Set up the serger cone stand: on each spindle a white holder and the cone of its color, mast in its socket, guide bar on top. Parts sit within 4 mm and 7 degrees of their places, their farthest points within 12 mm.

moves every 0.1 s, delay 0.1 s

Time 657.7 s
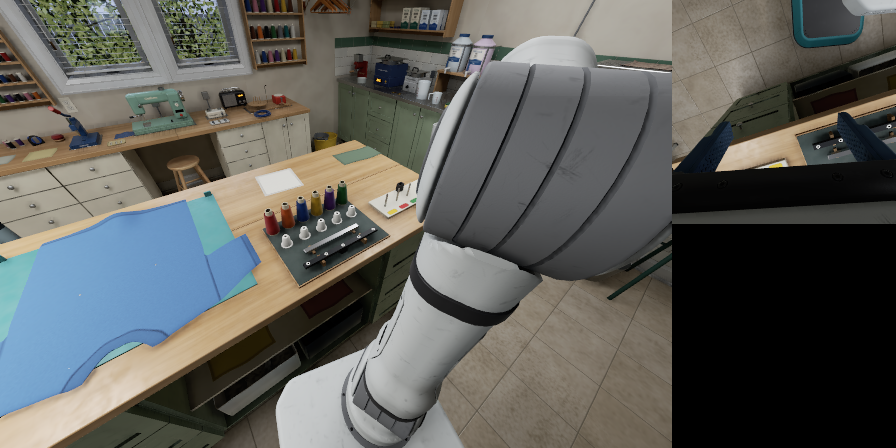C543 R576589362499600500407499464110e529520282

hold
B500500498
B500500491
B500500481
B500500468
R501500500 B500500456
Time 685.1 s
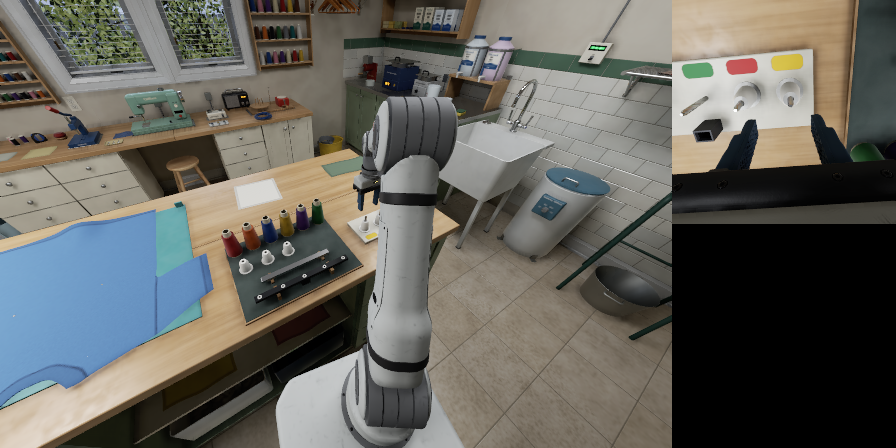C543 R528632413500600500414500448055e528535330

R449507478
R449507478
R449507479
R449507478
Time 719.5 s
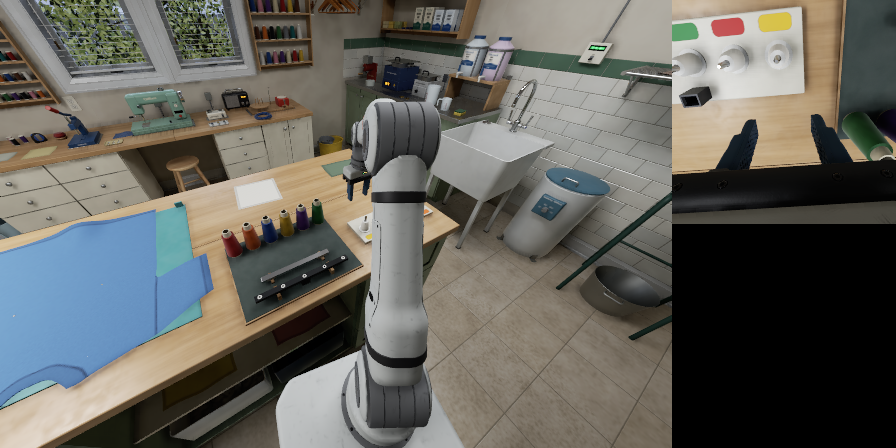C543 R518628422497600504414500448055e525537334

R445498481501500501500
R445498481
R446498481501499502500
R446498482
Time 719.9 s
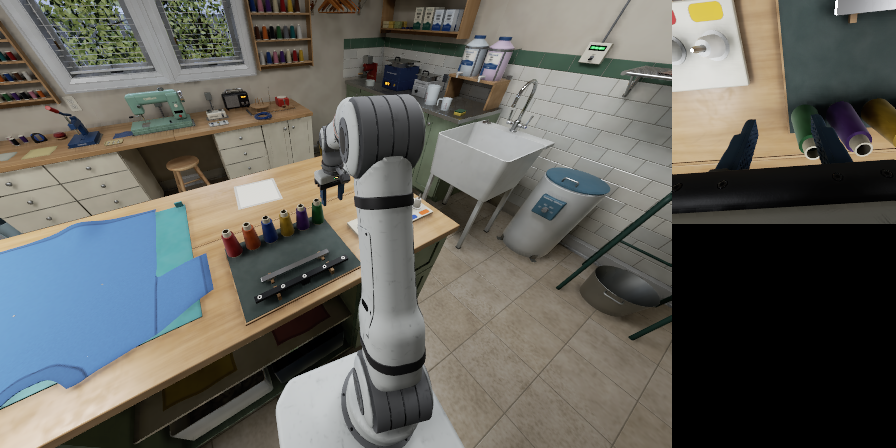C543 R495627414497600506414500448055e517534327

R446499481
R445499481500500501500
R445498481501500501500
R445497481
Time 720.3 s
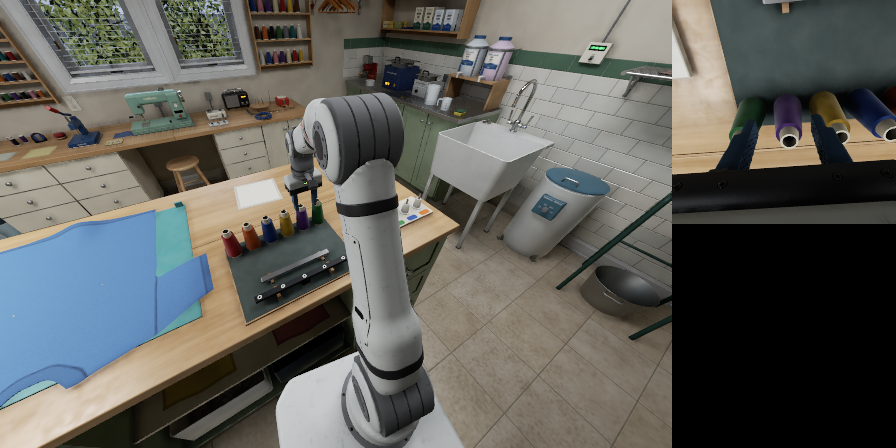C543 R472627406495600507415500448055e509533323

R445498481501500501500
R445499482
R446499482
R447500481
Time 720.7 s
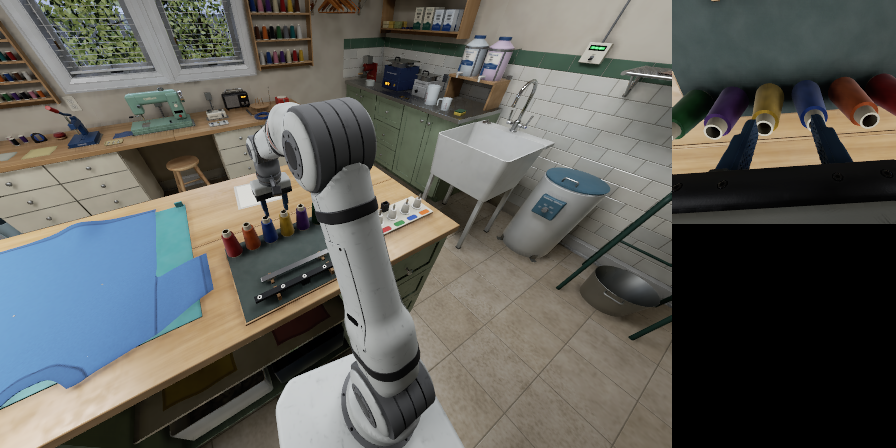C543 R448626398495600508415500448055e500534320

R448501482501500501500
R457505485
R471508490
R485508495
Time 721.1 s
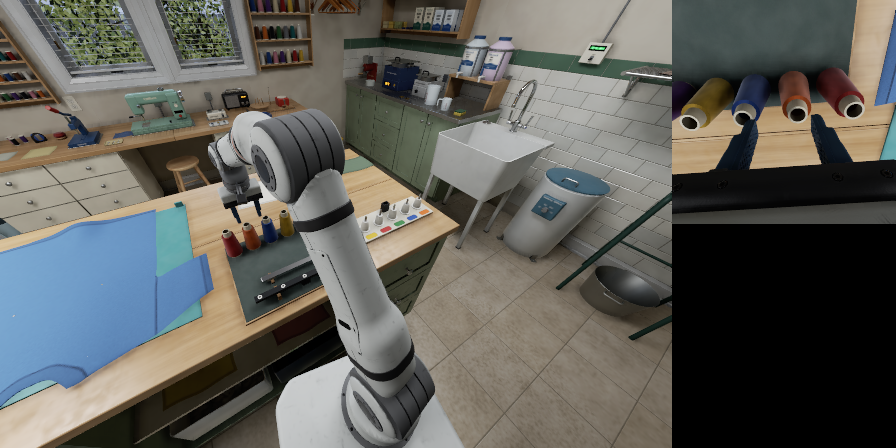C543 R429627390495599509415500448055e491537320

R495504498
R499501499
hold
hold
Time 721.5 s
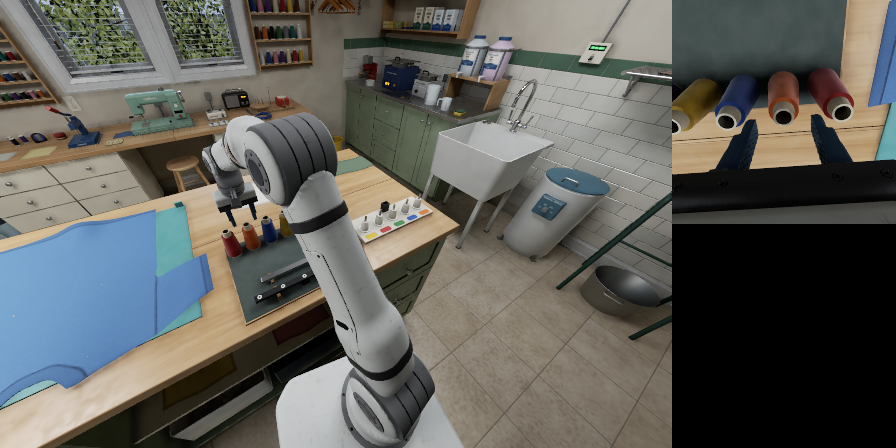C543 R426629389494599509415500448055e488538320

R501506500
R501513500
R500520500499500500500
R500522500
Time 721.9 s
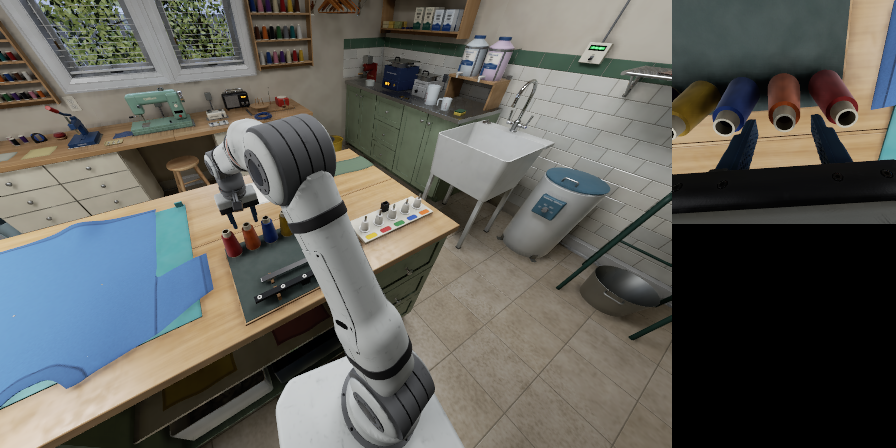C543 R426633389494599509415500448055e488538321

R500520500
R500514500
R500508499
hold
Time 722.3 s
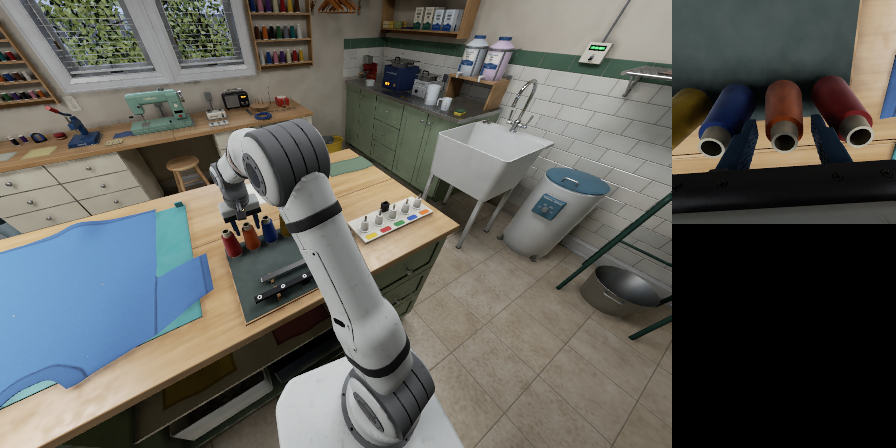C543 R426640389494600508415499448055e486541323

hold
hold
R500500500500500500495
hold
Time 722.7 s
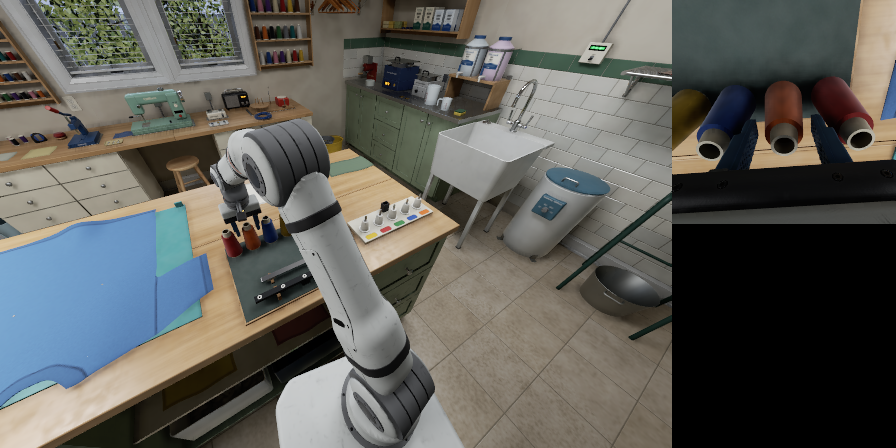C543 R426641389494600508415499448055e486541323

hold
R500499500500500500495
hold
R501500500500500500495
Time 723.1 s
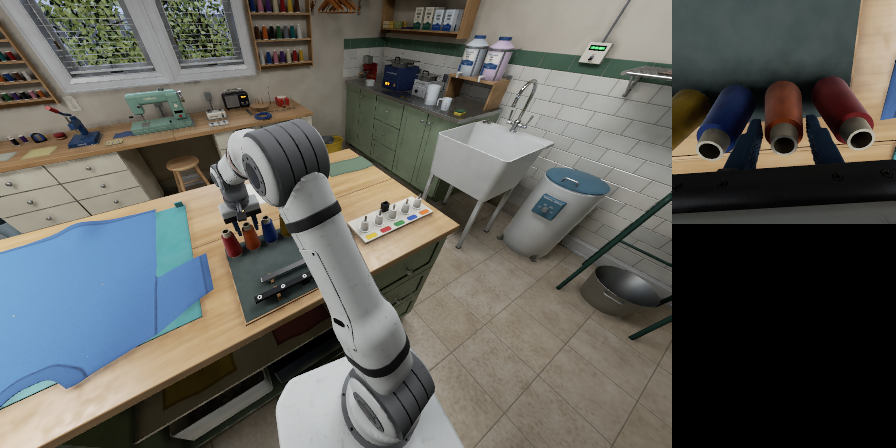C543 R426641389494600508415499448045e486541323

R501500500
R500500500500500500495
hold
R500500500500500500495
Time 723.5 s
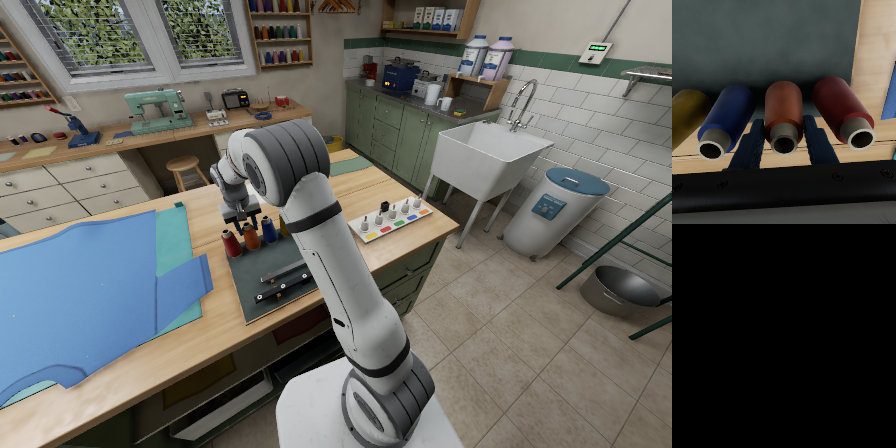C543 R426641389494600508415499448039e486541323

R500495500
R500486500
R500472500
R500458500
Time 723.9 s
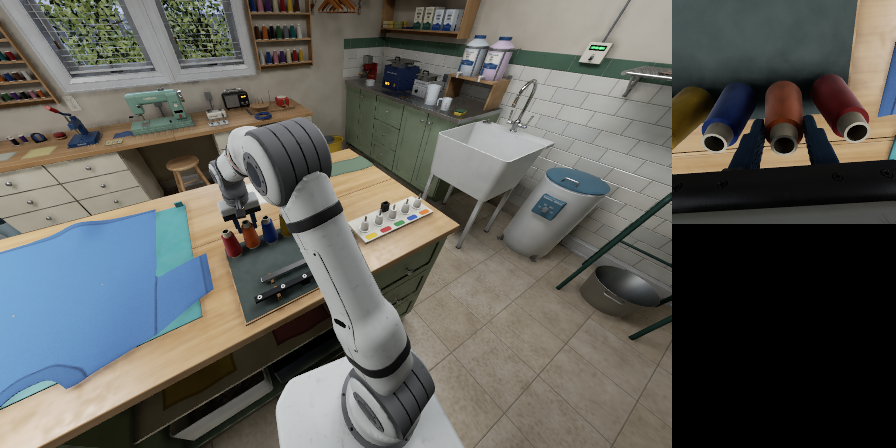C543 R426637389494600508415499448039e487540322

R502449500
R505446501
R511447504
R520450507500501500500
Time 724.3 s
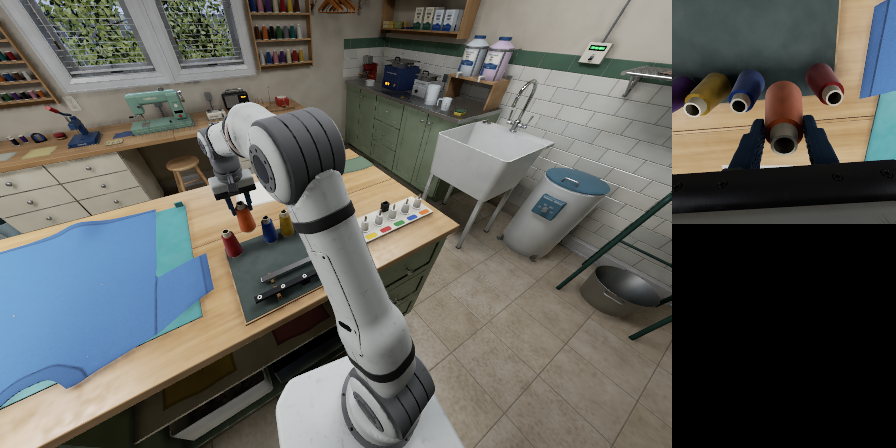C543 R428616390494600508415499448039e491536318

R530457511
R540468514
R547482516
R551493517
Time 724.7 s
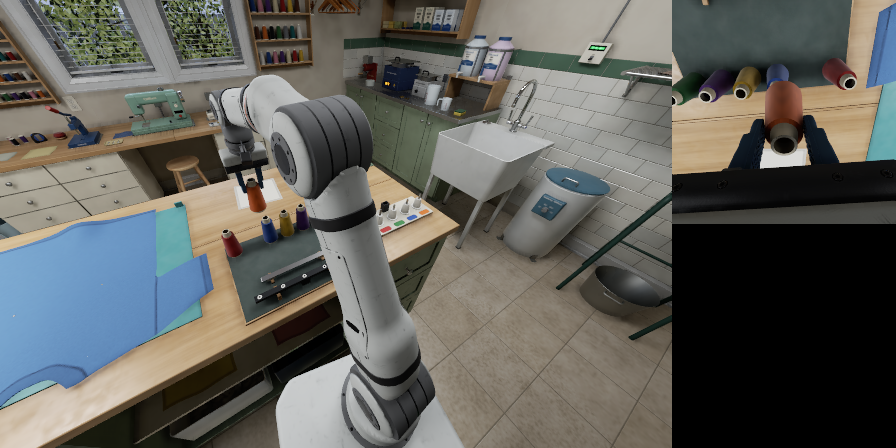C543 R442599395494599508414499449039e499532315

R552500518
R552504518
R553506518
R553506518
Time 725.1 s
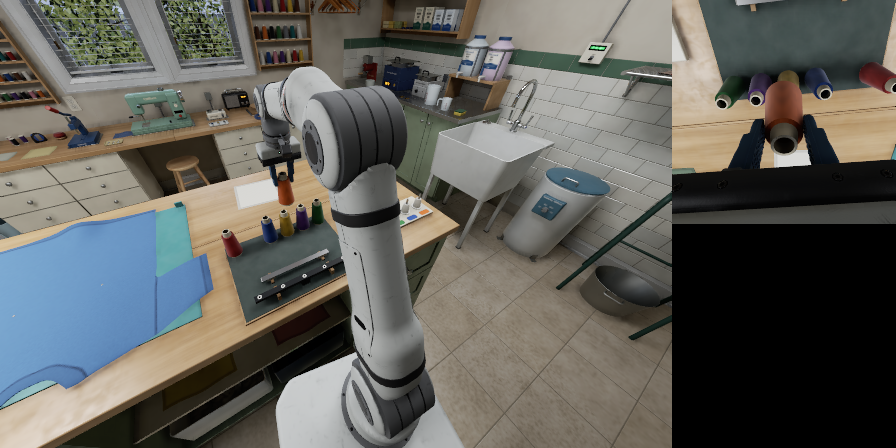C543 R463600403494599508414498449039e507529315

R552505518
R552506518
R552506518
R552505518
